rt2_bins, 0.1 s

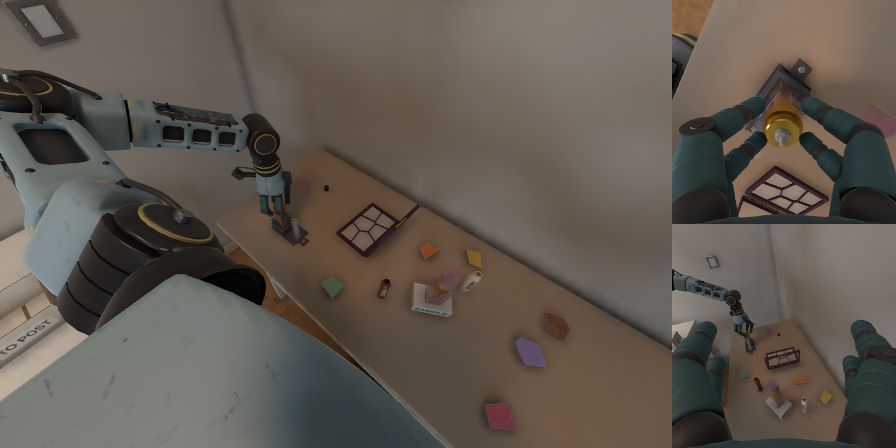R 447 -173 473, 25 95 -17, 96 -27 -11, 112, tips 19 -66 131, 19 66 131, -19 66 131, -19 -66 131. L 334 460 97, 0 0 -100, 80 60 0, 29, tips 19 22 131, 19 -23 131, -19 -24 131, -19 23 131. Base. Camera 107 49 622, 44 39 -81, 66 -75 0

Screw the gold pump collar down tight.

0 128 128 128 128 128 128 0 128 128 128 128 128 128 128 128 128 128 128 128 128 128 128 128 128 168 192 128 128 128 128 128 128 128 128 128 128 128 128 128 128 128
